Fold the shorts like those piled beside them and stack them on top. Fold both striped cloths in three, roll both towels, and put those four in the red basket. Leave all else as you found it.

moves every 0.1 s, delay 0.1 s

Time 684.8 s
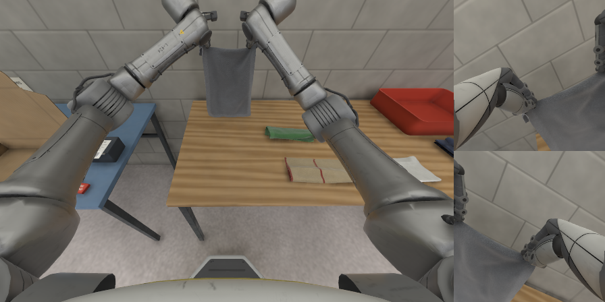C549 R523550439486590542504458591000t518547633i526553635m504555637r489551631e568567333 L477550439514589542503542409000t518451634i525444636m506441635r489449631e421557333 E500549

Rt504530484e501493498 Lt504468483e500493499
Rt504530484e500493497 Lt504468483e501493499
Rt504530484e500492497 Lt504468483e501493499
Rt504530484e499492497 Lt504468483e501493499
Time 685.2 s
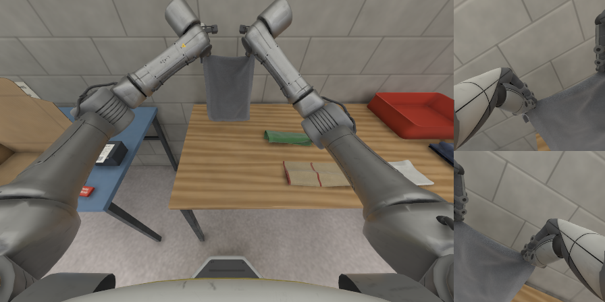C549 R523558439486590542504458591000t518547633i526553635m504555637r489551631e569573332 L477558439514590542503542409000t518451634i525444636m506441635r489449631e419562332 E500549

Rt504530484e499493498 L500499498t504468483e502494499
R500498499t504530484 Lt504468483e502496499
Rt504530484 L500498499t504468483
Rt504530484 Lt504468483
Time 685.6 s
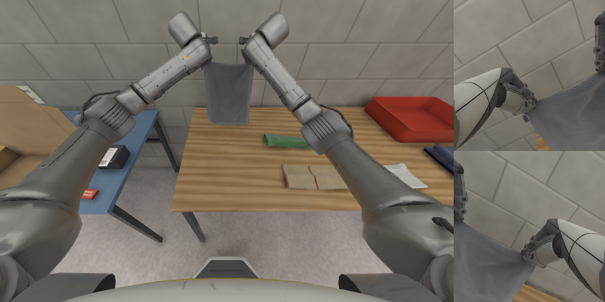C549 R523564439486590542504458591000t518547633i526553635m504555637r489551631e570577331 L477564439514589542503542409000t518451634i525444636m506441635r489449631e419566331 E500549

R500499498t504530484 Lt504468483
Rt504530484 Lt504468483
Rt504530484 Lt504468483
Rt504530484 Lt504468483
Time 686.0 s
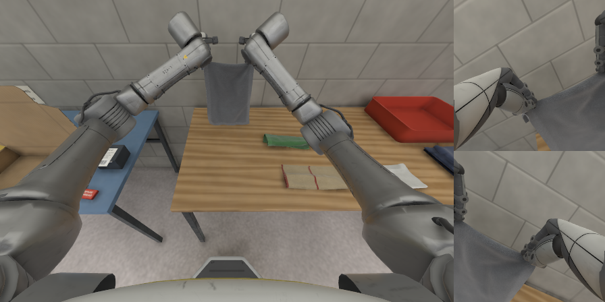C549 R523564439486590542504458591000t518547633i526553635m504555637r489551631e570576331 L477564439514590542503542409000t518451634i525444636m506441635r489449631e419565331 E500549

Rt504530484 Lt504468483
Rt504530484 Lt504468483
Rt504530484 Lt504468483
Rt504530484 Lt504468483
Rt504530484 Lt504468483
Rt504530484 Lt504468483
Rt504530484 Lt504468483
Rt504530484 Lt504468483
R500500498t504530484 L500500498t504468483
R501503496499500500500t504530484 L500504496499500500500t504468483
R501507494t504530484 L499508494t504468483
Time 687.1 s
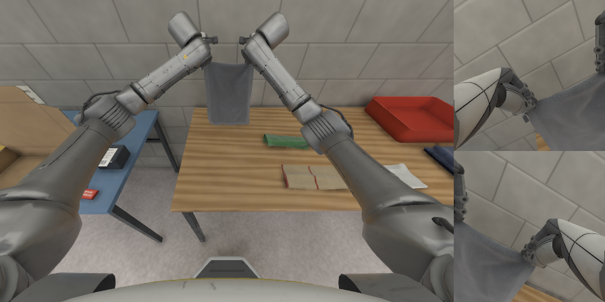C549 R523564439486590542504458591000t518547633i526553635m504555637r489551631e570577331 L477564439514590542503542409000t518451634i525444636m506441635r489449631e419565331 E500549

R501509493499499500500t504530484 L499509493498500500500t504468483
R501510494498499500500t504530484 L499509493t504468483
R501509494t504530484 L500509493498501500500t504468483
R501508492498500500500t504530484 L500510492498501500500t504468483
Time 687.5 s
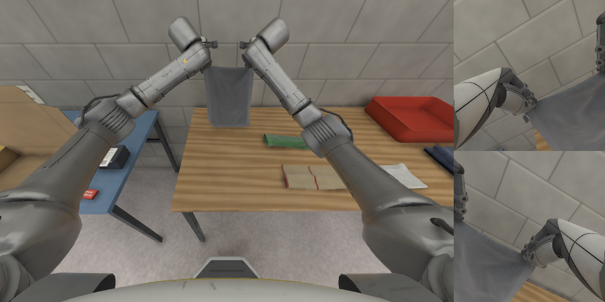C549 R524568437486590540503460592000t518547633i526553635m504555637r489551631e571579330 L477568437514590540503540409000t518451634i525444636m506441635r489449631e417568330 E500549

R501509489498500499500t504530484 L500509489498500500500t504468483
R501509486498500499500t504530484 L500509485498500500500t504468483
R500508484498500500500t504530484 L500508484t504468483
R500508483t504530484 L499509484498500501500t504468483
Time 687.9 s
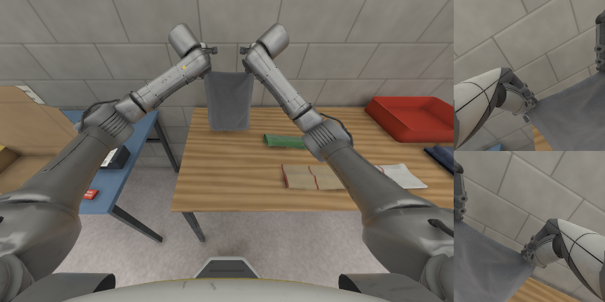C549 R524572433486592538502462593000t518547633i526553635m504555637r489551631e573583328 L477572433515591538502538407000t518451634i525444636m506441635r489449631e415571329 E500549

R500508483498499500500t504530484 L499509484498500501500t504468483
R501509484t504530484 L500509484498501500500t504468483e493505496
R500509484498500500500t504530484 L501509484498501500500t504468483
R500510484497500500500t504530484 L500509483497500500500t504468483
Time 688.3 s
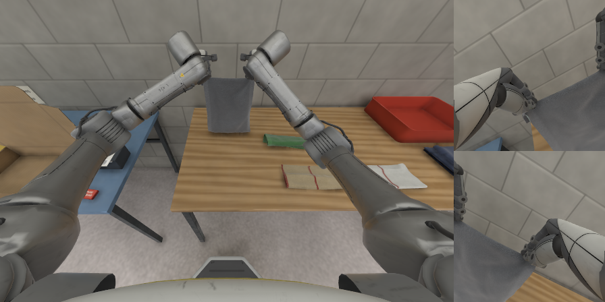C549 R524576427486592536502464593000t518547633i526553635m504555637r489551631e575588326 L477577427514592536502536407000t518451634i525444636m506441635r489449631e412575327 E500549

R500514483496499500500t504530484 L499514482496500500500t504468483
R500517482496499500500t504530484 L500516482496501500500t504468483
R500519481496499500500t504530484 L500519482496501500500t504468483
R500519481496500499500t504530484 L500519482496501500500t504468483
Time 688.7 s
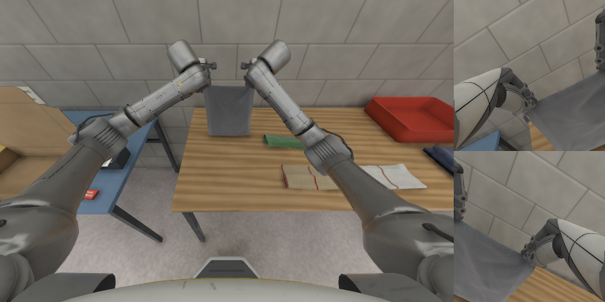C549 R524583420485594532501468595000t518547633i526553635m504555637r489551631e577594323 L477583420515594531501532405000t518451634i525444636m506441635r489449631e408579325 E500549

R500518482496500499500t504530484 L500519481496501501500t504468483
R500519481495499500500t504530484 L500519481496501501500t504468483
R500519481495499500500t504530484 L500519481495500500500t504468483
R501519481496499500500t504530484e506511492 L500519482495500500500t504468483
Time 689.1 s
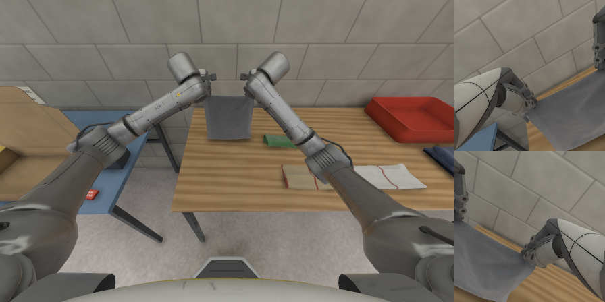C549 R524591413486595526501474596000t518547633i526553635m504555637r489551631e579600319 L477591413514595526500527404000t518451634i525444636m506441635r489449631e406584322 E500549

R500518482496499500500t504530484 L501518482496501500500t504468483e494508494
R500519482496500500500t504530484 L500518481496501500500t504468483
R500519482495500500500t504530484 L500519481496500500500t504468482
R500519481495499500500t504530484 L500520481495500501500t504468482
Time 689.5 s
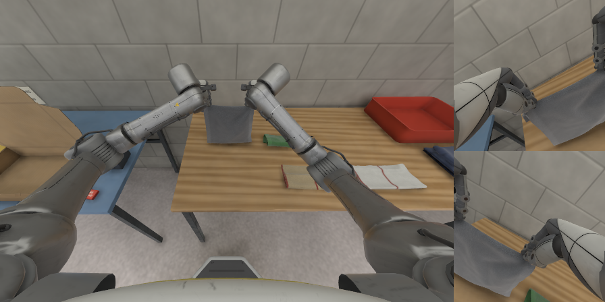C549 R524599405486597521500479598000t518547633i526553635m504555637r489551631e581605315 L477599405515597521499521402000t518451634i525444636m506441635r489449631e403588319 E500549

R500520481495499499500t504530484 L500520481495501501500t504468483
R500520480494499499500t504530484 L500520481494501500500t504468483
R500521480494499500500t504530484 L500521480494501500500t504468483
R500521480494499500500t504530484 L500521480494501500500t504468483
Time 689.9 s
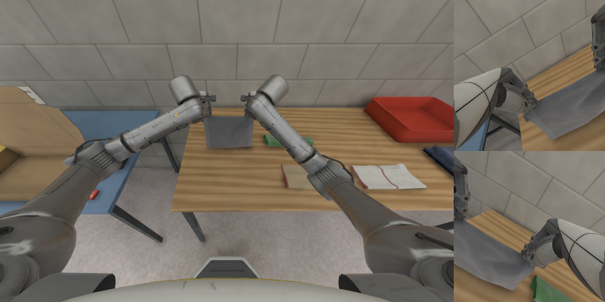C549 R524608398486598514499486599000t518547633i526553635m504555637r489551631e582611311 L477608398514598514498514401000t518451634i525444636m506441635r489449631e401593316 E500549

R500521480494499500500t504530484 L500521480494501501500t504468482
R500520480493499500500t504530484 L500521480493501501500t504468482
R500521480493499500500t504530484 L500520480493501500500t504468482
R500521480494499499500t504530484 L500521480494501500500t504468483e496507493
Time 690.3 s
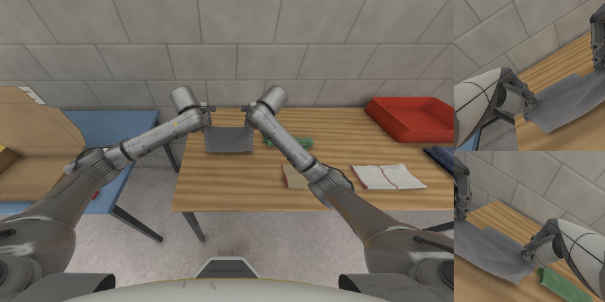C549 R524617389486599505497495600000t518547633i526553635m504555637r489551631e583616306 L477617390514599505497505400000t518451634i525444636m506441635r489449631e400598313 E500549

R500521480494499499500t504530484 L500521480494501500500t504468483
R501521480494499500500t504530484 L500521480494501500500t504468483
R500522480494499500500t504530484 L500521480494501500500t504468483
R500521480494499500500t504530484 L501520480494501501500t504468482
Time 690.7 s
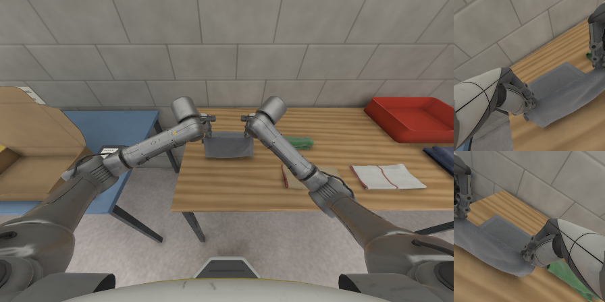C549 R524627381486599496496503600000t518547633i526553635m504555637r489551631e584621302 L477627381514599496496497400000t518451634i525444636m506441635r489449631e398602309 E500549

R500518482494500500500t504530484 L500518482494501501500t504468482
R500516483494500500500t504530484 L500516483494501500500t504468483
R500515484494499499500t504530484e503504495 L500516483494501500500t504468483
R500515483494499499500t504530484 L500515483494501500500t504468483
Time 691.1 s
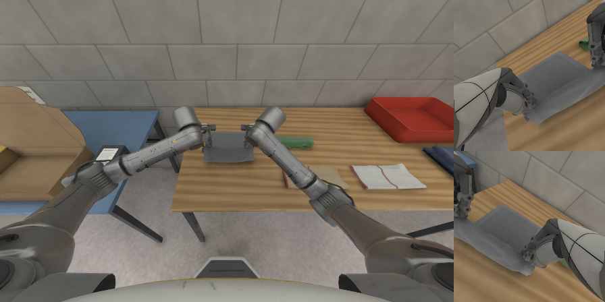C549 R524635374486598488496511599000t518547633i526553635m504555637r489551631e584625297 L477635374514598488494488401000t518451634i525444636m506441635r489449631e397605306 E500549

R501514484494499500500t504531484 L500515483495501501500t504468483
R500514484495499500500t504531484 L500515484495500501500t504468482
R500515483495499500500t504530484 L500515484494500500500t504468482
R500514484495499500500t504530484 L500514485494501500500t504468482
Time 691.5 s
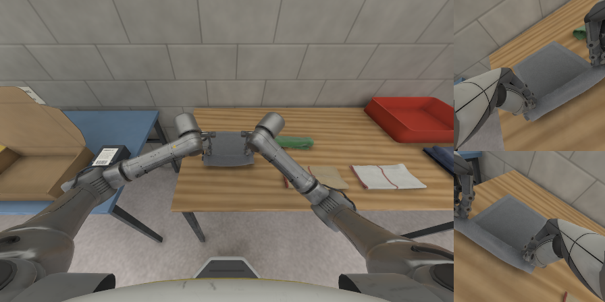C549 R524641367487597480494519598000t518547633i526553635m504555637r489551631e585627294 L477641367513597480494481402000t518451634i525444636m506441635r489449631e396608303 E500549

R500511487495499500500t504530484 L500510487495501500500t504468483
R500507490496500500500t504531484 L500506489496501500500t504468483
R500505491496500500500t504531484 L500505490497501500500t504468483
R500505491496499499500t504530484 L500505491497500500500t504468483
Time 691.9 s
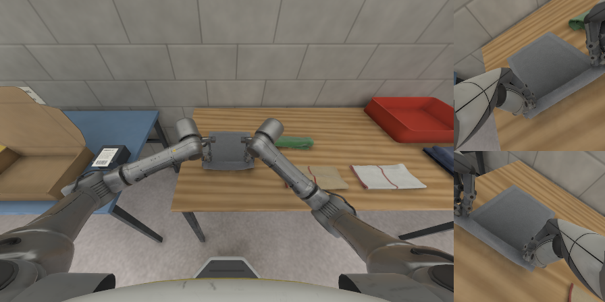C549 R524646361487596473493526596000t518547633i526553635m504555637r489551631e586629291 L477646361513595473493474404000t518451634i525444636m506441635r489449631e396610301 E500549

R500505490496499499500t504530484 L500505491496500500500t504468482
R500505490497500500500t504530484 L501505491496501500500t504468482
R500505491497500500500t504531484 L500505491497501501500t504468483
R501505492497499500500t504531484 L500505491497500501500t504468483
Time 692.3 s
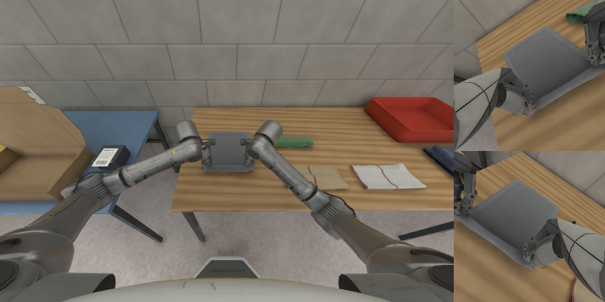C549 R524648358488594468493531595000t518547633i526553635m504555637r489551631e585630289 L477649358513594468492469405000t518451634i525444636m506441635r489449631e396611300 E500549

Rt504530484 Lt504468483
R500500497499500500500t504530484 Lt504468483
R500499499t504530484 Lt504468482
Rt504530484 Lt504468482
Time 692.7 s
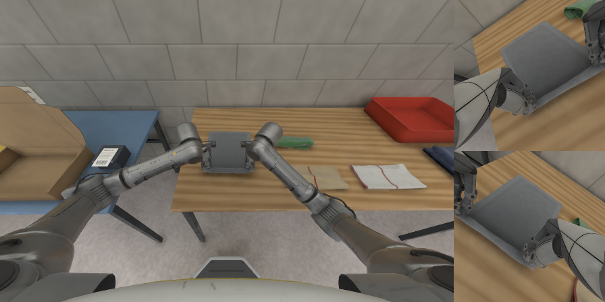C549 R524650356488593466492534594000t518547633i526553635m504555637r489551631e585631288 L477650356512593465492466406000t518451634i525444636m506441635r489449631e396612300 E500549

Rt504530484 Lt504468483
Rt504530484 Lt504468483
R501499500t504530484 L501499500t504468483
R502499500t504530484 L501500500t504468483
Rt504530484 Lt504468482e499497502
Rt504530484 Lt504468482
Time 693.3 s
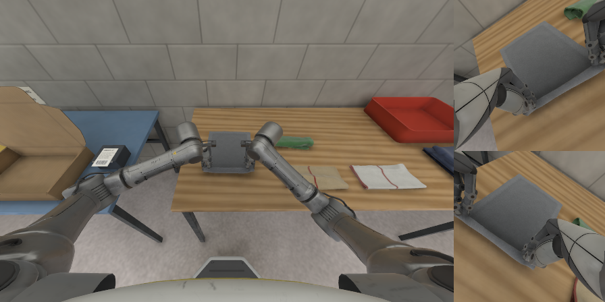C549 R524650356488593465492534594000t518547633i526553635m504555637r489551631e586631289 L477650356512593465492466406000t518451634i525444636m506441635r489449631e396612300 E500549

Rt504530484 Lt504468483
Rt504530484 Lt504468483
Rt504530484 Lt504468483
R500501500499500500500t504530484 L500501500499501500500t504468483
R500504501496499500500t504530484 L500504501496501500500t504468483
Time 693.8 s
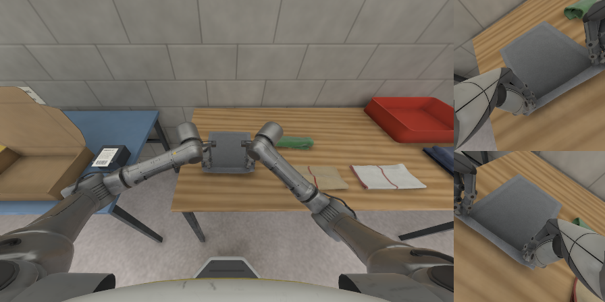C549 R524650356488593465492534594000t518547633i526553635m504555637r489551631e586631288 L477650356512593465492466406000t518451634i525444636m506441635r489449631e395611300 E500549

R500506502495499500500t504530484 L500505502495501500500t504468482
R501507503494499500500t504530484 L500506503494500500500t504468482
R501506503495499500500t504530484 L500506503495500500500t504468483
R500505502495499500500t504530484 L500506502495501500500t504468483
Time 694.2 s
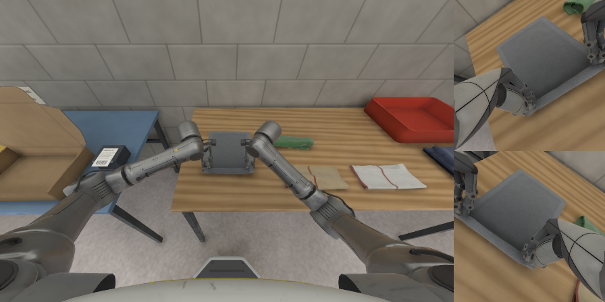C549 R524652357489591459491540591000t518547633i526553635m504555637r489551631e584630290 L477652357512591459491460409000t518451634i525444636m506441635r489449631e397611302 E500549

R500506502495500500500t504530484 L500506502495501501500t504468483
R500506503496500499500t504530484 L500506503496501501500t504468483
R501507503497500499500t504530484 L500507503497500500500t504468482
R501506503497499500500t504530484 L500507503497500500500t504468482
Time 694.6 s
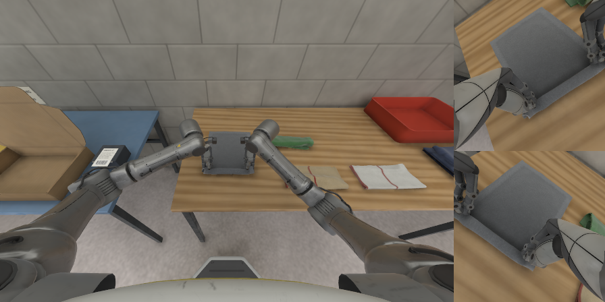C549 R524655358489587453491546588000t518547633i526553635m504555637r489551631e583629293 L477655358510587453490454412000t518451634i525444636m506441635r489449631e399610304 E500549

R500504502t504530484 L500504502t504468483
R500501501499500500500t504530484 Lt504468483
Rt504530484 L499500500500500500500t504468483
Rt504531484 L499500499t504468483
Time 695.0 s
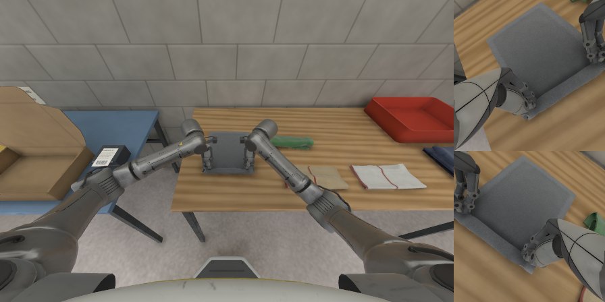C549 R524657359490586450490549586000t518547633i526553635m504555637r489551631e582628294 L477657359511586450490451414000t518451634i525444636m506441635r489449631e400610305 E500549

Rt504530484 Lt504468483
R500500500496499500500t504530484 L500500500496501501500t504468483
R500500501491498500500t504530484e498488516 L500500502491501501500t504468483
R500499503487498499500t504530484e501480523 L500500503487502501500t504468483
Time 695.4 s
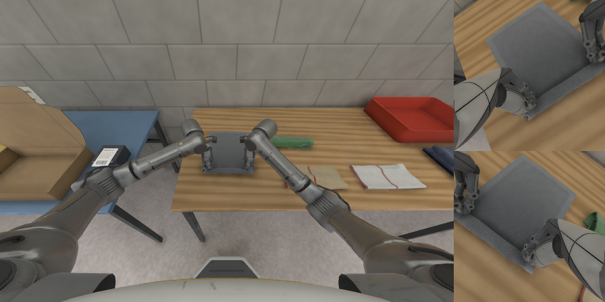C549 R524657359490585448490551585000t518547633i526553635m504555637r489551631e582628295 L477657359510585448489449415000t518451634i525444636m506441635r489449631e401610305 E500549

R500499504486498499500t504530484e503476526 L500500503486502501500t504468483
R501499503486498500500t504530484e502476525 L500499503487502501500t504468483
R501499502487498500500t504530484e500476523 L500499502487502501500t504468483
R500498502487499499500t504530484e498475523 L500499502487502500500t504468483
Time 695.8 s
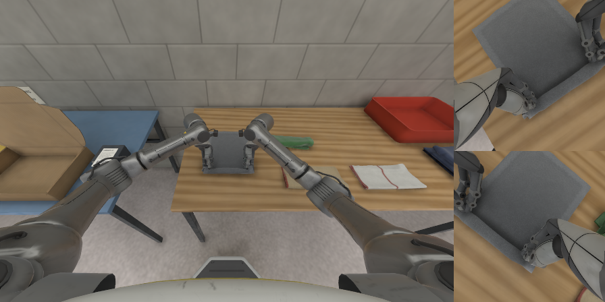C549 R524657359492573432488567573000t518547633i526553635m504554637r489551631e582619304 L477657360508573432488433426000t518451634i525444636m506441635r489449631e407606311 E500549

R500498503487499499500t504530484e495475523 L500499502487502500500t504468483
R501499502490499500500t504530484 L500500501490501501500t504468483
Rt504530484 Lt504468483
Rt504530484 Lt504468483
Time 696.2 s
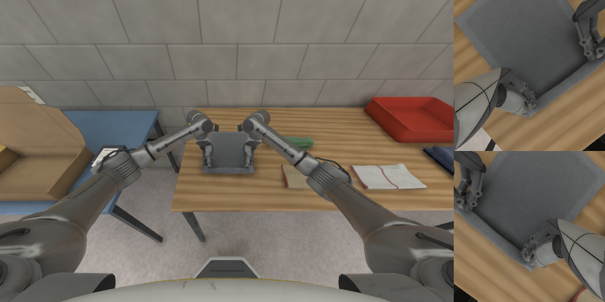C549 R524656360494560420487579560000t518547633i526553635m504554637r489551631e581610311 L477656360506560420487421440000t518451634i525444636m506441635r489449631e414603315 E500549

Rt504530484 Lt504468482
Rt504530484 Lt504468482
Rt504530484 Lt504468483
R500499502504500500500t504530484e506494503 L500499501504500500500t504468483
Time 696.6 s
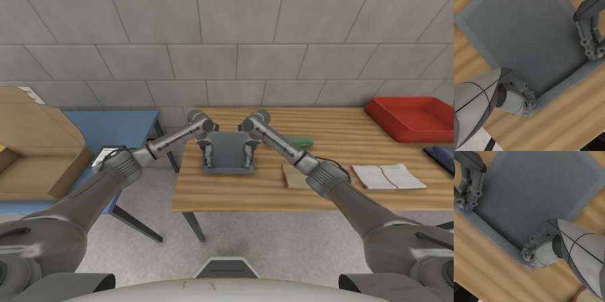C549 R524656360494560420487579560000t518547633i526553635m504554637r489551631e581610312 L477656360506560420487421440000t518451634i525444636m506441635r489449631e414603316 E500549

R500498504509501500500t504530484e515491502 L499498504509499499500t504468483
R501497505513502500500t504530484e517494499 L499498506512498499500t504468483
R501497506514502500500t504530484 L499498506513498499500t504468483
R501499506514502501500t504530484 L499499505515498500500t504468483
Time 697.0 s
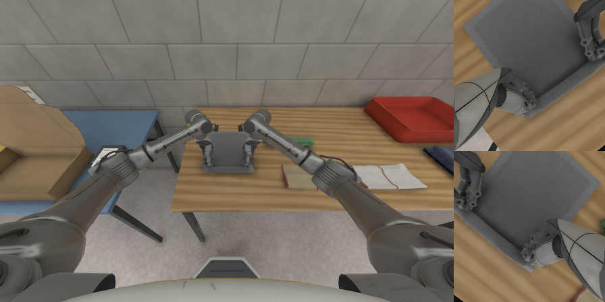C549 R524656362493568427488572568000t518547633i526553635m504554637r489551631e586608311 L477656362507568427487428432000t518451634i525444636m506441635r489449631e411604314 E500549

R500500505515502501500t504530484 L500500504516498500500t504468483
R500501503517503501500t504530484 L500501504516498499500t504468483
R500501503517503500500t504530484 L500500504517498499500t504468483
R500501502512502500500t504530484 L500500502512498499500t504468483
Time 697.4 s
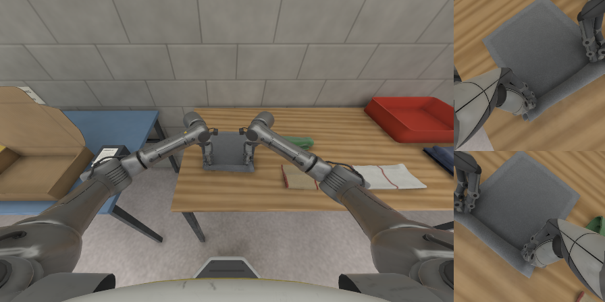C549 R524657365490582443490556582000t518547633i526553635m504554637r489551631e591611307 L477657365509582443489444418000t518451634i525444636m506441635r489449631e405606310 E500549

Rt504530484 Lt504468483
R500500499501500500500t504530484 L500501500501500500500t504468483
Rt504530484 Lt504468483
Rt504530484 Lt504468483
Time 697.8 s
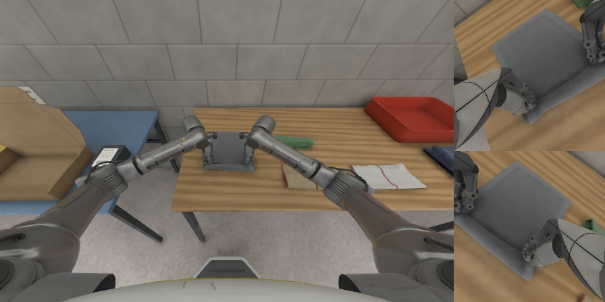C549 R524657367490587453491547588000t518547633i526553635m504554637r489551631e594613304 L477657367511587453490454412000t518451634i525444636m506441635r489449631e403608308 E500549

Rt504530484 Lt504468483
Rt503530484 Lt504468483
Rt502524488i495485493m502490494r500503500 L500499498t503475487i497515493m500507496r500497500
R500498498501500501500t500505496i498499498m502502497r500510501 L500498498501500500500t499496496i499500498m500498498r500492500
R499497498t497486501i500514500m502514499r500522502 L500498497t497516501i499487500m501489500r500481500
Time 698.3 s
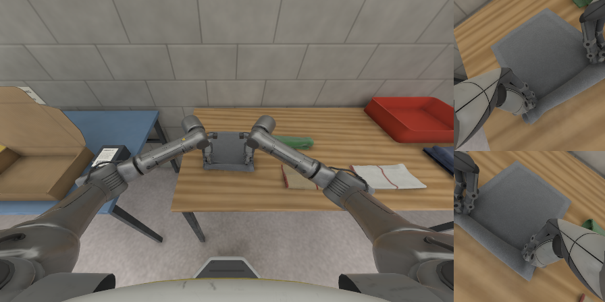C549 R524657367489587453491547588000t518548633i524555636m505555637r489553631e594613304 L477657367510587453490454412000t518451633i527445635m506440635r489447631e403608307 E500549

R500497497502500500500t497481502i501516500r500515500 L500497497501499500500t496521502i497489500m501487501r500485500
Rt496477503i501517500m501516499 L501497497501499500500t496522502i499485500m501488501r500491499
R500498497t498487500i500514499m501511498r500504499 L501497497501500500500t498510500i500492500m500494500r500494500
R500497497501500500500t500497500i500509499m501508499 L500498497501500500500t500502499
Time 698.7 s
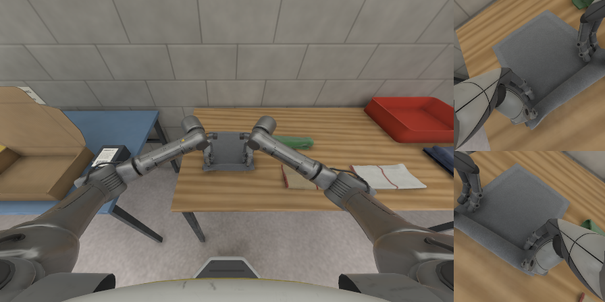C549 R524657366489588455491545589027t515529635i525572635m506571635r489570632e594614303 L477657366511588454491455411027t515472635i525430635m507428635r489431631e402608307 E500549

R500497497i500501500m500501501 L500498498501500500500t500499500
R500498497501500500500t500502500i500496501m500497501 L500498497501500500500t500499500m500500501
R500498498501500500500 L500497497502500500500m500501500
R500496498504501500500t500501500 L499496497504500500500m500501500
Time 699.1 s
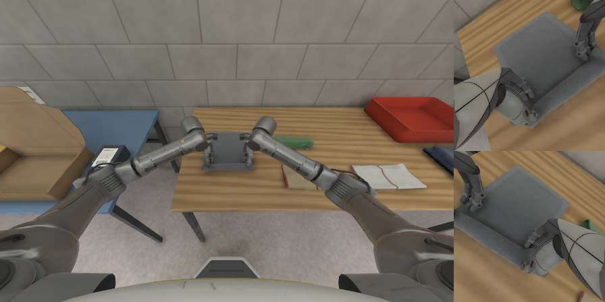C549 R524656365489589456491543590030t515528634i525574635m507574635r489573632e595614303 L477656365511589456491456410029t515472634i525427635m507426635r489427631e402609306 E500549

R500493497507501500500 L499493498507499499500m500501500
R500491497509501500500 L500492497509499499500
R500491497509501500500 L500491497509499500500
R500492494512502501500 L500493494512498500500
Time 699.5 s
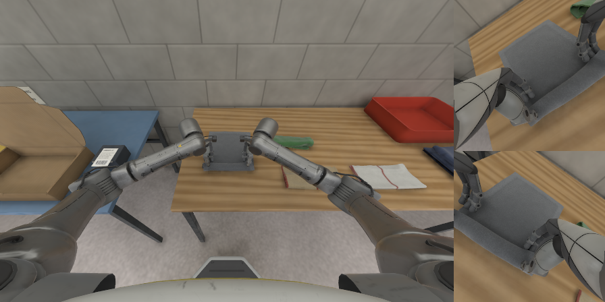C549 R524653365489593465492534594028t515529634i525573636m507573635r489573632e597615301 L477654365512593465491466406028t515471634i525427635m507427635r489427631e399610304 E500549

R501495489515502501500 L500494489515497499500
R500495484517502501500 L500495484517497499500e487512479
R500495483517503500500 L499495483517498499500
R500496484517503500500 L500496484517498499500
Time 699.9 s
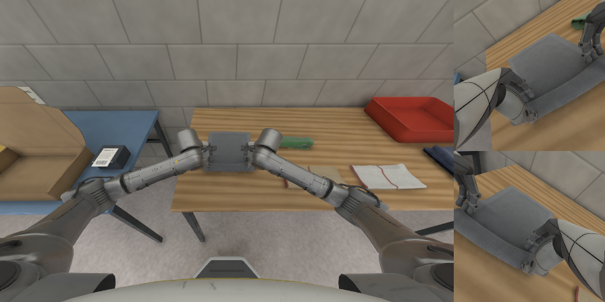C549 R524651362487598486495513599028t515529634i525573636m507573635r489573632e601619293 L477652362513598486495487401028t515471634i525427635m507427635r489427631e395614297 E500549

R500497485517502501500 L500497485517498500500
R500498489513501501500 L500498489512498500500
L500500494506499500500
L500500499
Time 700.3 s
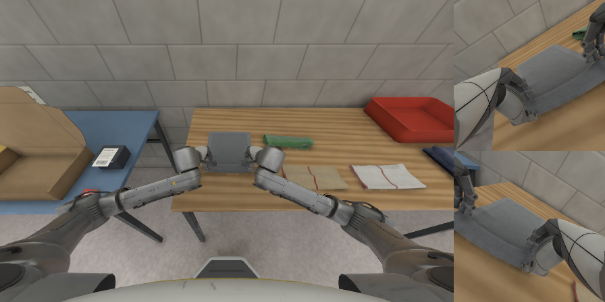C549 R524650358486599507497493600028t515529634i525573636m507573635r489573632e604625283 L477650358514599506497507400028t515471634i525427635m507427635r489427631e392620289 E500549

hold
hold
hold
R500499498
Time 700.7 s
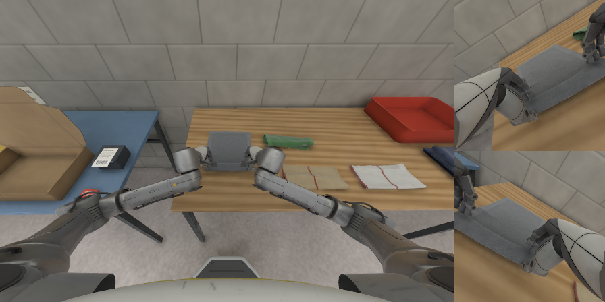C549 R524650358486599507497493600028t515529634i525573636m507573635r489573632e604626282 L477651358514599507497507400028t515471634i525427635m507427635r489427631e392620288 E500549

R499499498
Re501498503 L500499499
hold
hold
